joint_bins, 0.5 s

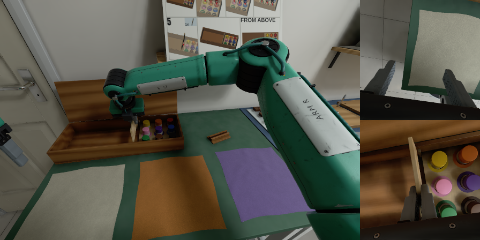R joints 113 6 -107 85 -90 74 -98, 650 71 106, 40 -2 -92, -5 -100 0, 5. L joints 130 70 -107 120 112 -101 47, 440 354 179, 0 -1 -100, -6 -100 1, 76. Torso joints 456. Base. Head -12 36. Camera 140 -16 463, 79 -17 -59, -21 -98 0

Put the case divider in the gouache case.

127 128 125 133 120 124 135 0 128 128 128 128 128 128 128 176 128 128 128 128 128 128
